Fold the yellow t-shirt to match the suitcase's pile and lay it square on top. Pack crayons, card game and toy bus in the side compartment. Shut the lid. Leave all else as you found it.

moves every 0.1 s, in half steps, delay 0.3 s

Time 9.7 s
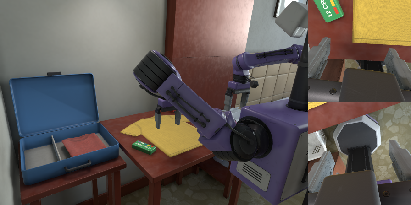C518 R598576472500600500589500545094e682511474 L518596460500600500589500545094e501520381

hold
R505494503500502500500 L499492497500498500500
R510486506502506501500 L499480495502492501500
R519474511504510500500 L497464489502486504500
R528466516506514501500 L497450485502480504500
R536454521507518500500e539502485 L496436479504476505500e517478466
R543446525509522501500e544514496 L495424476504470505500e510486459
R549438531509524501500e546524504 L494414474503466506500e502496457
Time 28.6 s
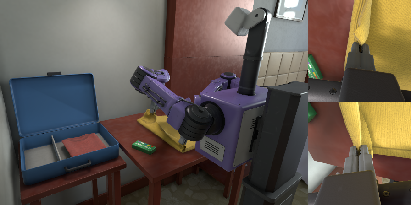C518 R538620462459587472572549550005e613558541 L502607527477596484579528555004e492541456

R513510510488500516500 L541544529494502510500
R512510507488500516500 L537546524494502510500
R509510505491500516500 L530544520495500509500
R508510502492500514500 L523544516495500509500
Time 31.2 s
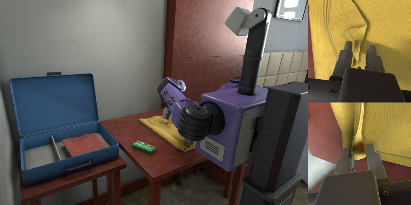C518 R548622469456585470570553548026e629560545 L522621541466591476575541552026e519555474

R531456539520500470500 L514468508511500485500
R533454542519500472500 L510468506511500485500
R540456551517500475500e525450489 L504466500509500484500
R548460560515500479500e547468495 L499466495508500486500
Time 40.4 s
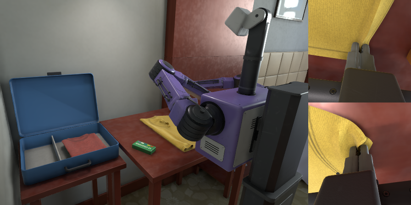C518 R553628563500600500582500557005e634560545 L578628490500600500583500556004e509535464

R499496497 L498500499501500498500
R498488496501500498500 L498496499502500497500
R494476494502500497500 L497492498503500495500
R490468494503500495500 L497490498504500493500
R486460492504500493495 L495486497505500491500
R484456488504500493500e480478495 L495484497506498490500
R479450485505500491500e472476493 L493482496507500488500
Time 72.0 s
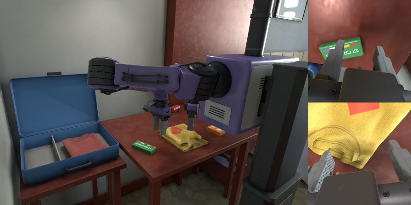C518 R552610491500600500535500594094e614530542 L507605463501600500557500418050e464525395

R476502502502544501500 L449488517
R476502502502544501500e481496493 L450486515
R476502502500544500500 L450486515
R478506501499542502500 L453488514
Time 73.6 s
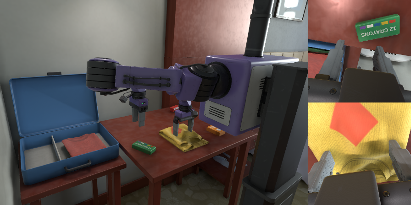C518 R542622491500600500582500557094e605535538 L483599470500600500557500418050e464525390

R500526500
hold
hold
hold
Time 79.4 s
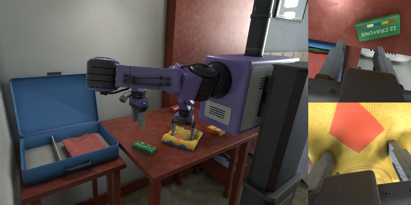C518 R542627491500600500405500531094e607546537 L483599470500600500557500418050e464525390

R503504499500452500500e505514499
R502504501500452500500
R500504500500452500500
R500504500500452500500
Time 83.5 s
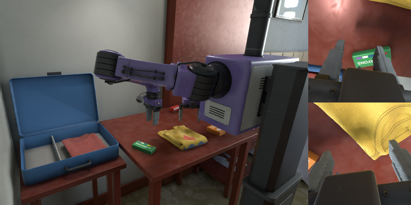C518 R554609508500600500400500501094e627533545 L502604484501600498557498418050e464522415

R488504514499544497500 L534512525499500497500
R485504510499544497500 L534512525498500499500
R485504510497544498500 L533512526498500499500e513508545
R485504510497544498500 L536512526498500499500e513512542
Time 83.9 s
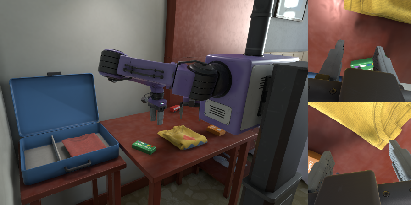C518 R554608512501600500403501525094e627532545 L507605488502600498557497418050e466522422

R484504512498544499500 L534512525
R482504511499544497500e483498497 L533514524499500497500
R482504511499544497500e485498498 L529518522
R483504509499542497500e487500499 L525522517498500499500
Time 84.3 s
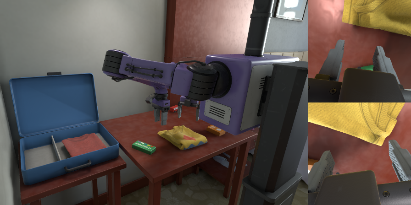C518 R551609513502600498412503548094e625531545 L513607493502600496557496418050e468523429

R486504508499540497500e487500499 L520524514
R487508506498536499500 L515524511
R488512505498532499500 L512524507
R490520501498526499500 L509524505
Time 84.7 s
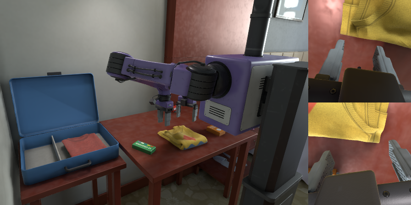C518 R549610515503600497426504567094e623530544 L517610496503600496557495418050e470525434

R489528498501522498500 L507522504
R490532497501518498500 L505518503
R491530495500514500500 L503514502
R495520497500510500500
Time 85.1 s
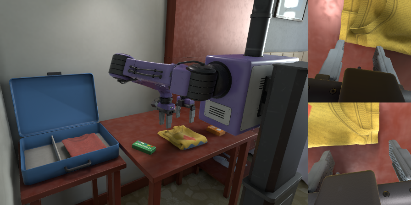C518 R547612515503600496438505578094e621531544 L519614497503600495557495418050e471527437

hold
hold
hold
hold
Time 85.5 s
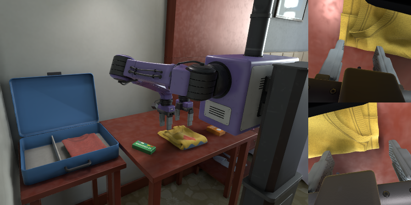C518 R546616515503600496443505582094e619533543 L519616497503600496557495418050e472527438

R500506500500500500466 L500506500500500500510
R500514500 L500514500
R500524500 L500524500
R501530498e497520498 L500530500
R501534498e501528498 L499534502
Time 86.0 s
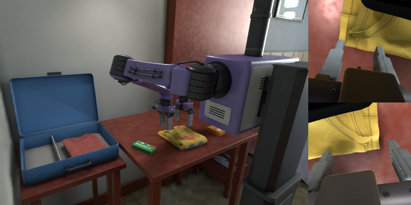C518 R546617515503600496443505582065e618533543 L519617497503600496557495418060e472528438

R501536498e501526498 L499536502
R501536498 L502538501
R501536498 L500536500
R501532498 L500532500
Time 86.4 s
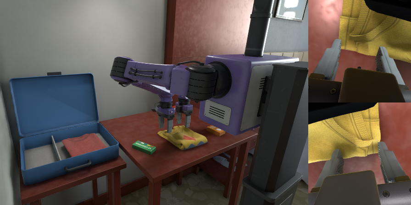C518 R546621515503600496443505582060e618537543 L519621497503600495557495418060e472530439

R499524497 L500524500
R499516497 L500516500
L500510500
R500508500
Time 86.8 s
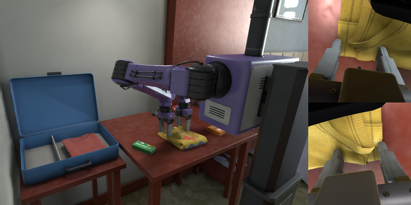C518 R546627515503600496443505582060e617539542 L519627497503600495557495418060e473533440

hold
hold
R506506494498500499484 L503508495499500497490
R508506491497500498500 L506506490498500496490e497510494
R509506489 L506506490498500496490
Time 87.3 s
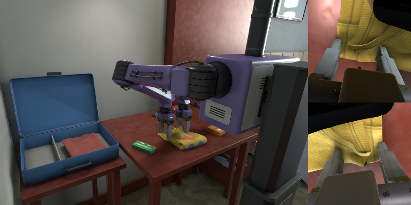C518 R546627514503600496443505582060e617539542 L519627497502600496557495418060e473533440

L505506491497500498490
hold
L501508498498500499503
hold
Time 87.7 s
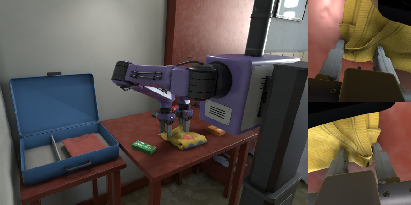C518 R547627513503600495443506582044e617539542 L520627496504600495556494418041e473534440

hold
hold
hold
R506506494498500496490 L504506493497500498490
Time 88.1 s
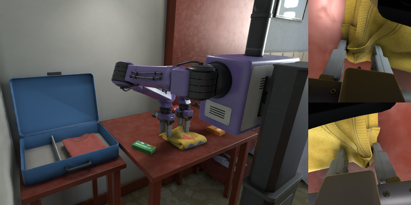C518 R547627513503600495443506582044e617539542 L520627496504600494556493418044e473534440

R509506489494500494490 L507506488495500497490
R508506491494500494490 L507506488495500497490
L504506493497500498491
L503506495
hold
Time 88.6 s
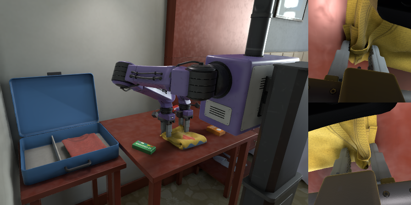C518 R548627512505600492444509582026e617539542 L521627495505600493556491418034e473534440

hold
hold
R503506499500500500503
hold
L500508500498500499503
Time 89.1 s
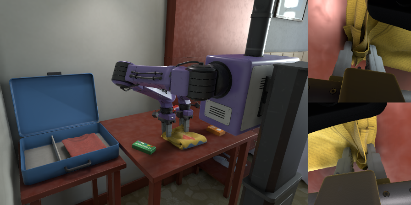C518 R548627512506599492444510582026e617539542 L521627495506600492556490418026e473534440

R501506498500500500497
hold
L498506499500500500497
R502506501499500497490 L499506497500500500490
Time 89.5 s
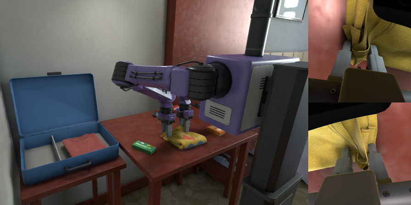C518 R548627511505600492444510582027e617539542 L521627495506599492556490418029e473534440

R505506496498500496490 L501506494498500499490
R508506491496500495490e503510499 L506508490495500497490
R509506489495500497490 L506508490495500497490
R508508491497500498493 L505508491497500498492
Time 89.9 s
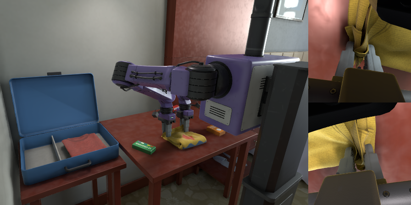C518 R548627511506599491444510582019e617539542 L521627494506599492556490418019e473534440

R506508494498500499493 L502508492498500499493
R502508497499498497494 L501508494498500499493
R501508498499500497494 L500508496498500499494
R500508500499500497495 L499508497498500499494
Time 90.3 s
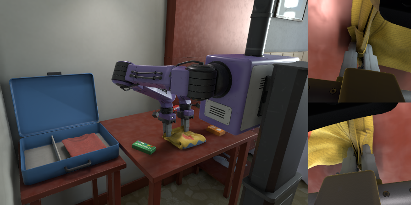C518 R549627510506599489444512582011e618540542 L522627493507599490556488418013e473534440

hold
hold
R501506498
R501498498502498501500 L500500496
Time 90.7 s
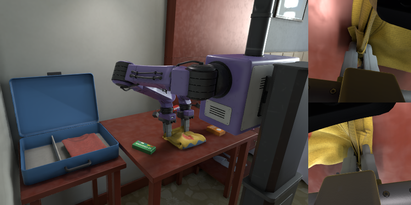C518 R549627510507599489444513582011e618540542 L522627493508599490556487418012e473534440

R502490497 L501490494
R503478495 L502478492502500501500
R506466494502500501500 L503466490e493480489
R507452492503500502500 L506454490502500504500e490478485
R507442492e505474503 L506442490502500504500e491470483
